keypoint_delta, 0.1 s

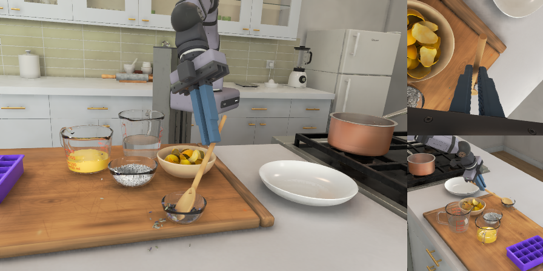R 25 174 594, 24 86 -46, 68 -48 -55, 10. Camera 303, 2 27 96, 100 -6 0

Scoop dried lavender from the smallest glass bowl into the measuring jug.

R503489495494502506482516518
